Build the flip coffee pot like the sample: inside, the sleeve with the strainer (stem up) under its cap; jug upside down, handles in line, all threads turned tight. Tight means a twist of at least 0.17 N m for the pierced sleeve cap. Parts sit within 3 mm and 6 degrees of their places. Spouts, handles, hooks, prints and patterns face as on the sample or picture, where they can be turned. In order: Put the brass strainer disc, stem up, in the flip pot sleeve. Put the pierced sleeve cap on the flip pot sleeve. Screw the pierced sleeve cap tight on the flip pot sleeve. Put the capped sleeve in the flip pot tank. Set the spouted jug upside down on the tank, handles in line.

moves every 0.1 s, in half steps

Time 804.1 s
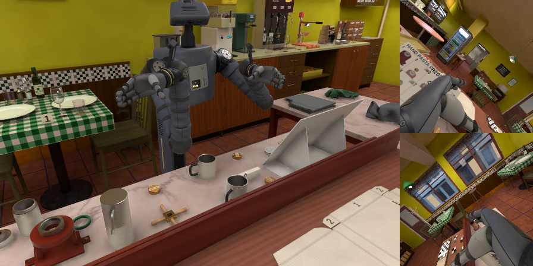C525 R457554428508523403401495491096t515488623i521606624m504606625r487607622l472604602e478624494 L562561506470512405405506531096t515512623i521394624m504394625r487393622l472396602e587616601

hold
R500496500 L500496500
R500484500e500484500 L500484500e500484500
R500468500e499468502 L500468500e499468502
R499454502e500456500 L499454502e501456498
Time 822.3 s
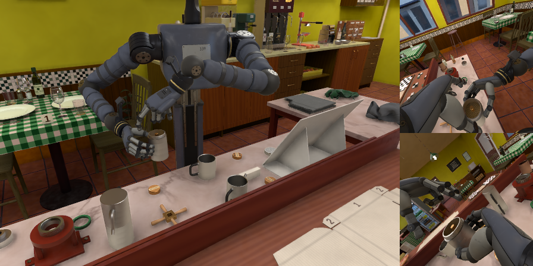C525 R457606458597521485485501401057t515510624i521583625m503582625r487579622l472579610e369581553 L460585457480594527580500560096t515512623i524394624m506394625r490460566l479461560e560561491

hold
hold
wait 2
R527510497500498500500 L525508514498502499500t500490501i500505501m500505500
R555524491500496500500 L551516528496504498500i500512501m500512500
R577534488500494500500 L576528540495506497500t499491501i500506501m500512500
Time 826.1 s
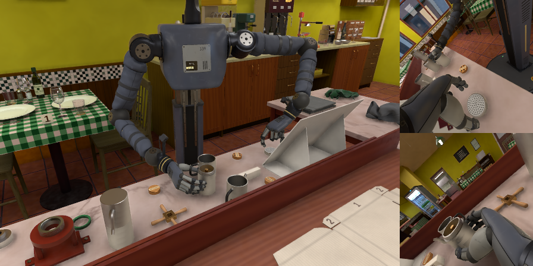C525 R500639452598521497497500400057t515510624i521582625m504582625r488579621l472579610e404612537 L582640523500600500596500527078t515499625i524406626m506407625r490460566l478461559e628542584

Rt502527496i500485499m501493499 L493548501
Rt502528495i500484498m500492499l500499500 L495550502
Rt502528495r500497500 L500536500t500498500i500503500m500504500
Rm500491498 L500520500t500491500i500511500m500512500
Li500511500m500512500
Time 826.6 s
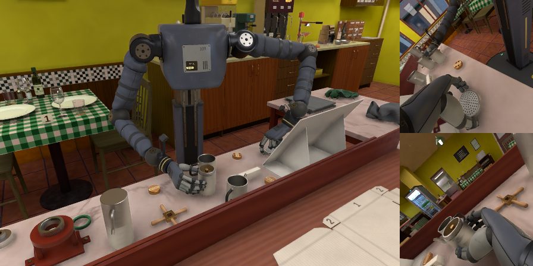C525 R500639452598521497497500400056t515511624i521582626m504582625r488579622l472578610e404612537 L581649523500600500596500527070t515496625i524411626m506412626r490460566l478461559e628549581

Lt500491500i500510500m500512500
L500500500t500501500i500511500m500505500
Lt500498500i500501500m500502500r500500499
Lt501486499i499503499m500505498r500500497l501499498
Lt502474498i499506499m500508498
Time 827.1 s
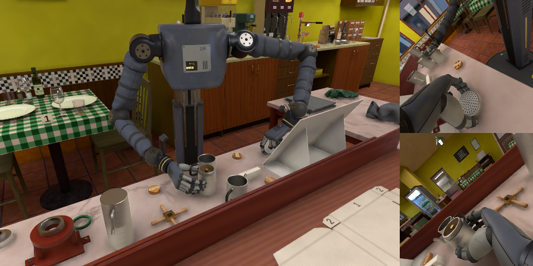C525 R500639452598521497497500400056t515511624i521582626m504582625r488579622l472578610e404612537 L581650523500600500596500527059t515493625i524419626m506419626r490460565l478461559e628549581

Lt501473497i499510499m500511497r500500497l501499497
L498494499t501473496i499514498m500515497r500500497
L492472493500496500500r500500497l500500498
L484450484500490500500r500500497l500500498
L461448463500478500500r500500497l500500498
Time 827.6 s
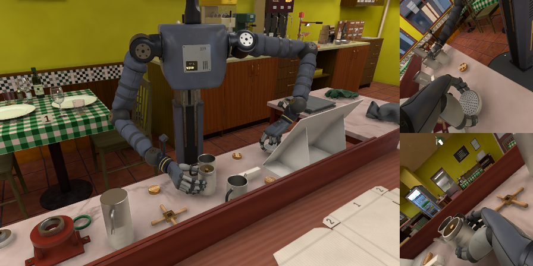C525 R500639452598521497497500400056t515511624i521582626m504582625r488579622l472578610e404612537 L578643521500600500595500532057t515491625i524420625m506419625r490460560l479460554e628546582

L436456442500468500500
R500500500 L423464428500464500500t501473496r500499497l500499498
L422468425502462501500e499538452
L421470427502460501500e494548444
Re493496492 L423470428500460500500r499499499l500499499
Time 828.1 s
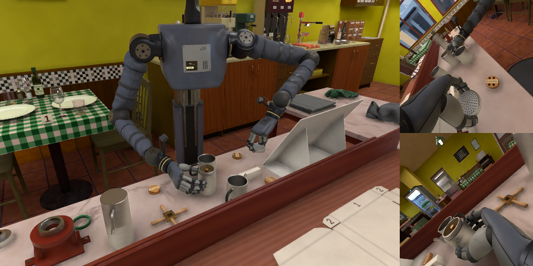C525 R500639452598521497497500400056t515511624i521582626m504582625r488579622l472578610e404612537 L558634502500600501579499562057t515491625i524420625m506419625r490459557l478459552e627555572

L422472430500460500500
L424470426498460499500
R500500500500498500500 L422470425500460500500r500498499l500500499
L424472426500460500500
L423472428500462500500
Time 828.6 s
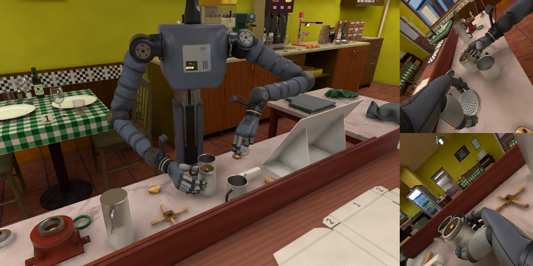C525 R500639452598521498498500400056t515511624i521582626m504582625r488579622l472578610e403611535 L537626482500600501552499586057t515491625i524420625m506419625r490457556l478458551e617575552

L423470428498462499500
L421470427498462499500
L421472427500462500500e406540401
L423470428500462500500e401526402
L422472430500462500500e394516410
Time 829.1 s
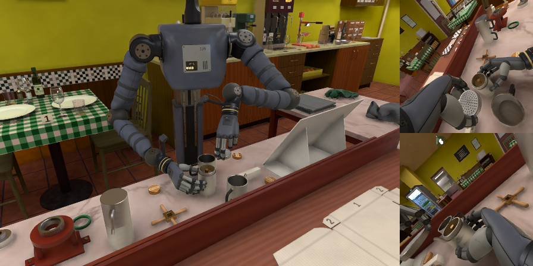C525 R500639452598521498498500400056t515511624i521582626m504582625r488579622l472578610e403611535 L518619464500600501522499598057t515491625i524420625m506419625r490457556l478458551e594589525

L422480430498462499500e390510421
L427492434498466499500e394504435
L451518457500478500500e431508469
L480540482500484500500e465514497
L497534496498460499500e460520503
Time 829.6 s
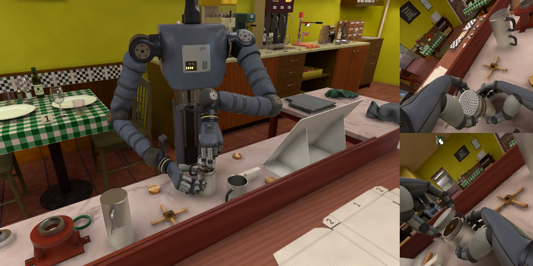C525 R500639452598521498498500400056t515511624i521582626m504582625r488579622l472578610e403611535 L504622450500600502492498600057t515491625i524420625m506419625r490457556l478458551e572591512

L502512501498430499500e434520496
L499500502498426499500
L497500501500438500500
L500500500500460500500
L502500501500478500500
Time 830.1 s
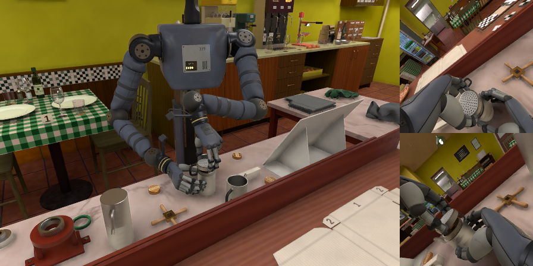C525 R500639452598521498498500400056t515511624i521582626m504582625r488579622l472578610e403611535 L503622450500600501444499583057t515491625i524420625m506419625r490457556l478458551e556595512

L502500501501490498500
hold
hold
hold
hold
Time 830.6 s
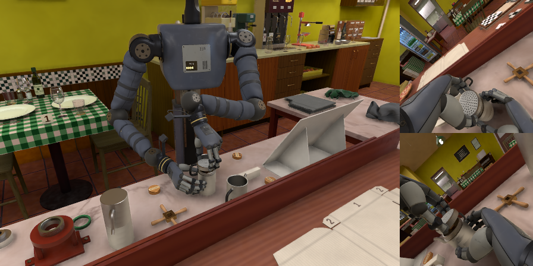C525 R500639452598521498498500400056t515511624i521582626m504582625r488579622l472578610e403611535 L503622450500600501440499580057t515491625i524420625m506419625r490457556l478458551e555595511

L504504505
L508508507
L506510506
L504510502
L500512500
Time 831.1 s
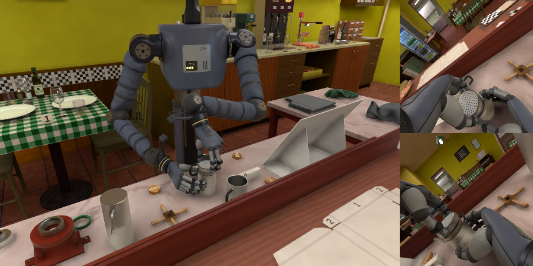C525 R500639452598521498498500400056t515511624i521582626m504582625r488579622l472578610e403611535 L505625451500600501440499580057t515491625i524420625m506419625r490457556l478458551e556596513

L500514500
L499512502
L500510500500506500500
R501498498500494500500 L500506500500534500500
R500498496500486500500 L500502500502564501500e567488503
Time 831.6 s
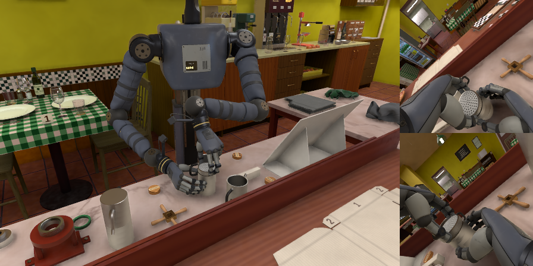C525 R500639452598521500500500400056t515511624i521582626m504582625r488579622l472578610e403611534 L504627451500600501449499586057t515492625i524420625m506420625r490457556l478458551e559597514

R500498496500478500500 L501500498502586501500
R501498494500476500500 L501500498501600503500
R499498493500476500500 L500502500499604502500e592464507
R498498495500476500500 L499500502499604502500
R500498496500476500500 L499500502501604503500
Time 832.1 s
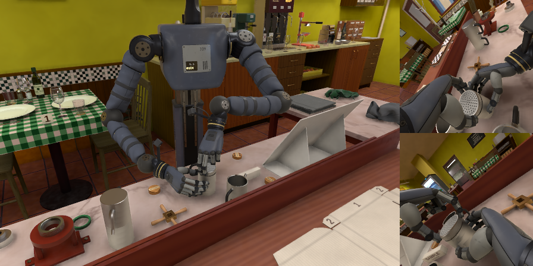C525 R500639451596521520521501402056t515511624i521582626m504582625r487579622l472578610e401608524 L504627451502600502535498594057t515492625i524420625m506420625r490457556l478458551e581588514

R501498494498476499500 L500502500501602503500
R499498493498478499500 L501502498501596503500
R501498494500480500500 L502502501501594503500
R501498494500480500500 L502500501501592503500e491460467
R501498494500478500500 L500500500502592501500
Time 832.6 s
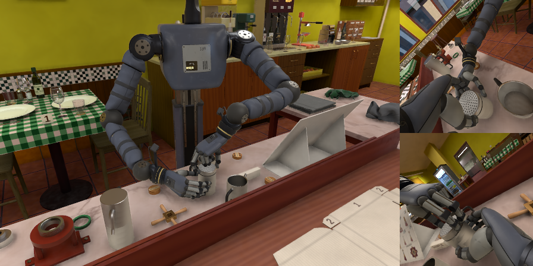C525 R501639450589521541542500409056t515511624i521583625m504582625r487579622l472578610e403606514 L504627451501600501597499524057t516491625i524420625m506420625r490457556l478458551e586576508

R501498494500478500500 L500502500502594501500
R501498494500478500500 L502502501502600501500e435478453
R501498494498476499500 L502500501502604501500
R503498495498476499500 L502500501502606501500
R502498496500476500500 L501502503502606501500e391462454
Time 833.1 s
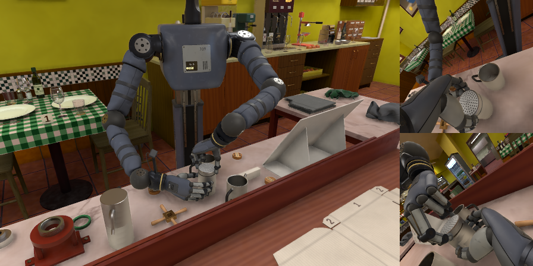C525 R501639449579521557558500419056t515511624i521583625m504582625r487579622l472578610e409604504 L504627451500600501583500444057t516491625i524420625m506420625r490457556l478458551e568570497

R502498496500476500500 L501502503500604500500e389448457
R502498496500478500500 L502500501500594500500t500483498i499508499m500509498
R504498497500482500500 L502500501501576498500t500497500i500501500m500502500
R504498500500488500500 L502500501501552498500t500501500i500499500m500499500
L502498501501526498500t500502500i500498500m500498500
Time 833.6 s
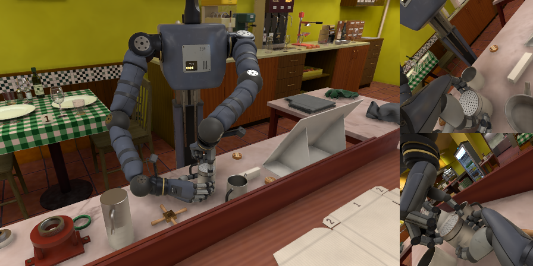C525 R501639449568520570572500431056t515511624i521583625m504582625r487579622l472578610e416601495 L504627452499600501520502402061t516493624i524418625m506418625r490457556l478458551e544562490

Lt500503500i500497500m500497500
Lt500506500i500493500m500492500r500501501l500501501
R500500500500502500500 L500500500498488499500i500492500m500491500r500500503
R497500501500510500500 L498500499498458499500t499502500m500494500r500501505l500501504
R496498503500516500500 L500500500500428500500r500504505l501501503e580516508
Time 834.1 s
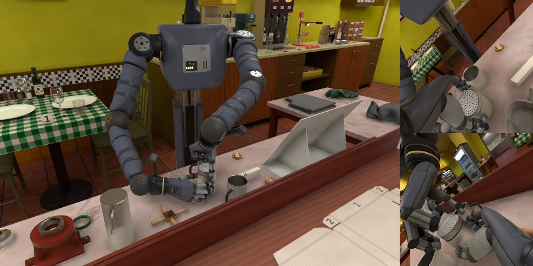C525 R501639449571520567569500427056t515511624i521583625m504582625r487579622l472578610e415602497 L504627451501600501538500408075t515499624i524409625m506408625r490458560l478460553e547563491

R496498507500522500500 L502500501500408500500r500502506l501501506
R496498507500524500500 L502500501500400500500
R496500507500524500500 L500498500500396500500r500499503l501501504e614524538
R495500504500524500500 L500498500500394500500r500500502l500500502
R496500507501524498500 L499498502500394500500l500500501
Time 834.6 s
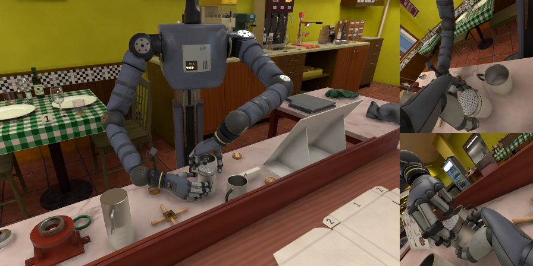C525 R500639449584521550551500414056t515511624i521583625m504582625r487579622l472578610e407605507 L504628451501600502597499476075t515498624i524409625m506408625r490459566l478461559e575568498

R496498507501522498500 L499498502498398499500
R497498505500520500500 L499498502497408501500e563492530
R497498505500520500500 L499498502499418502500e544498524
R499500506500518500500 L500498500500420500500
R499500506500518500500 L499500502500420500500
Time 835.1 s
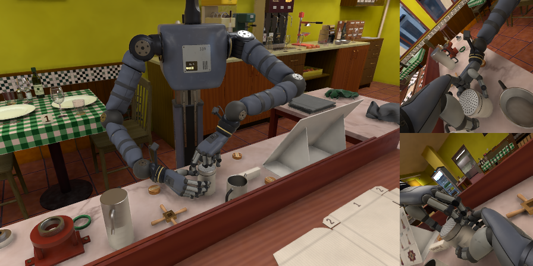C525 R500639450592521534535500406056t515511624i521583625m504582625r487579622l472578610e403607517 L504627451501600501584498554075t515498624i524409625m506408625r490460566l478461559e590569506

R499500506500518500500 L499500502500418500500
R499500506500520500500 L500500500500410500500
R499498506500522500500 L500498500498404499500
R499498506500522500500 L498498499499398497500
R501498507500524500500 L499500497499396497500
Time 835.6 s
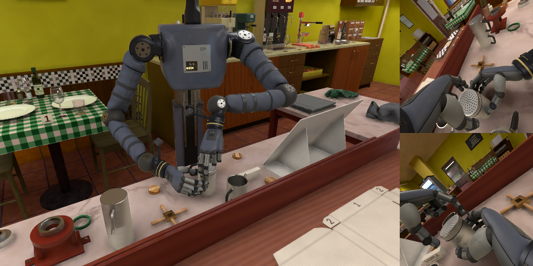C525 R500639451597521515515500401056t515511624i521583625m504582625r487579622l472578610e401609526 L504627452500600502514498599075t515498624i524409625m506408625r490460566l478461559e584580509

R501500507500524500500 L500500500499396497500
R498500508500522500500 L500500500499400497500t500496500i500505500m500504500
R501498507501518498500 L499500502502416496500t500488500i500513500m500512500e416520486
R502500505501514498500 L501500503502436496500i500513500m500512500
R502500501500508500500 L502500501501464498500t500489500i500513500m500512500
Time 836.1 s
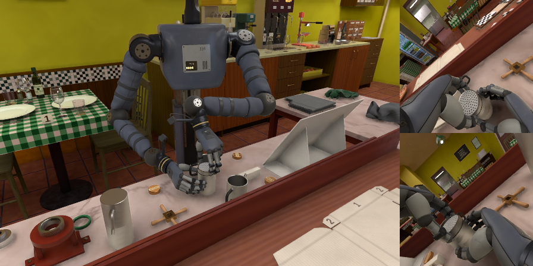C525 R500639452598521499499501400056t515511624i521583625m504582625r488579622l472578610e403611535 L504627451500600501445499584059t514492625i524418625m506417626r490460566l478461559e563588507

Rt501527495r500497500 L500502500501492498500t501497500i499502500m500501499
R501498498498492499500 L500500500501530498500t501486499i498506499m500505498r500500498l501500498
R500498496498484499500 L500500500500564500500t502475497i498510499m500509497r500500497
R501500494500480500500 L502500501502588501500t502473496i499513499m500511498r500500497l501499497e586472509
R501500494500478500500e484486455 L502500501502600501500t501472495i499515498m500513497r500500497
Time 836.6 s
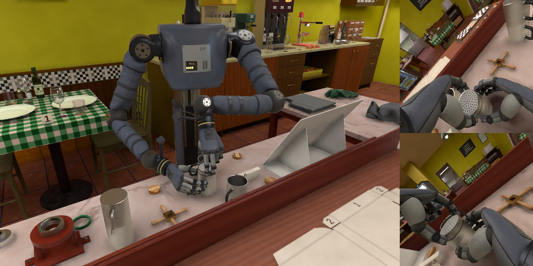C525 R500639451598520507507500400056t515511624i521583625m504582625r487579622l472578610e403611532 L504627451501600502477498597057t515490624i524418625m506418625r490460563l479461557e572585507

R499500493500476500500 L502500501501604503500r500500497l501500498
R498498495500476500500 L500500500501606503500t501473496r500500497l500500498
R498498495500476500500 L500498500501600503500r500500497l500500498e559446501
R501498494500478500500 L501500503501594503500e543434487
R501500494500480500500 L502500501501588503500r500499497l500499498
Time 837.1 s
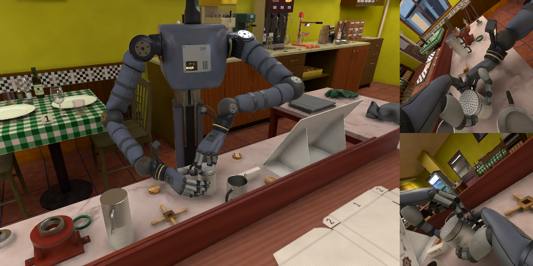C525 R500639451594520528529500404056t514511624i521582625m504582625r487579622l472578610e402608520 L504627452502600502565498576057t515490624i524419625m506418625r490460559l479460554e589572508

R499500493500482500500 L503500499501582503500
R498498495500482500500 L503498499501578503500
R500498496500482500500 L501498498501578503500t501473496r500499499l500499499
R500500496500484500500 L501500498501580503500
R501500494500482500500 L501500498502584501500
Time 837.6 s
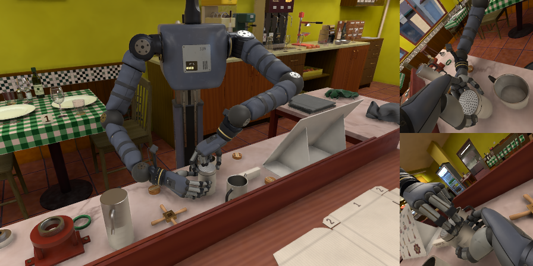C525 R501639450587520545545500411056t515511624i521583625m504582625r487579622l472578610e404606512 L504627452501600501600499505057t515490624i524418625m506418625r490458557l478458552e586567503

R501500494500478500500 L501500498500592500500t500473496r499499499l500500499
R501500494500476500500 L500500500500602500500
R502500496500476500500 L500500500502606501500
R502498496500476500500 L500500500502604501500e386472458
R503498495498476499500 L500498500500602500500
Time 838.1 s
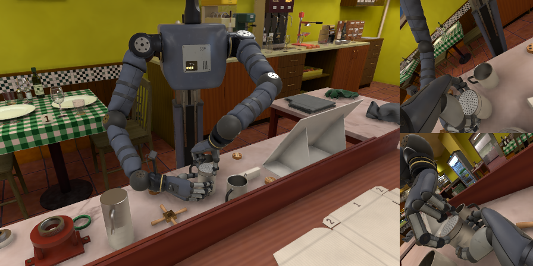C525 R501639449577520561562500421056t515511624i521583625m504582625r487579622l472578610e411604502 L504628452500600501571501429057t514490624i524419625m506418625r490457556l478458551e563565493

R505498496498478499500 L500498500500594500500t501484499i499509500m500508499
R504500500500482500500 L502498501500576500500t500497500i500502500m500501500
R503498499500488500500 L502498501500552500500t500501500i500499500m500499500
L500498500501526498500t500502500i500497500m500498500
Lt500503500i500497500m500497500
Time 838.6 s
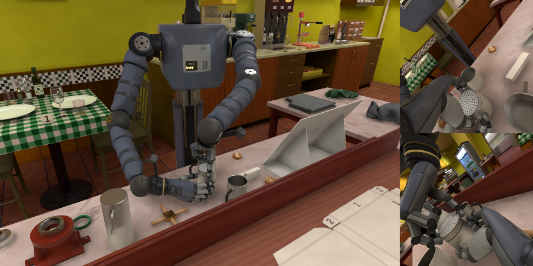C525 R501639449568520571572500431056t515511624i521583625m504582625r487579622l472578610e417602495 L504627452500600502519502402061t514492624i524416625m505416625r490457556l478458551e543561490

L500500500t500505500i500494500m500494500r500501501l500501501
Lt501506500i500493500m500493500r501503503
Lt501504500i499495500m501495500r500502506l501502505
R500500500500502500500 L500500500500488500500t501501500l501501504e516494500
R499500502500510500500 L500500500498458499500r500500503
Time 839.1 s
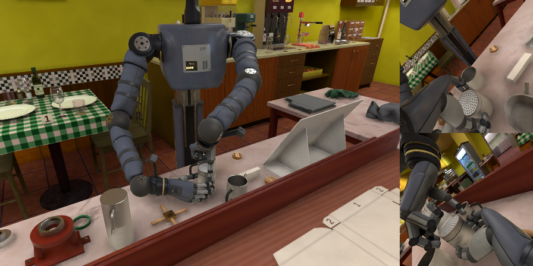C525 R501639449569520569571500430056t515511624i521582625m504582625r487579622l472578610e416602496 L504627451501600501526501403074t515498625i524409625m506409625r490460562l478460555e543560490

R497498505500516500500 L502500501498428499500r500500502l501501503
R496498507500520500500 L501500503500408500500r500500502
R497498505500524500500 L502498501500400500500r500500502l501501502e616518525
R496498507500524500500 L502498501500396500500r500500502l500500502
R494498506500524500500 L499498502500396500500r500500502
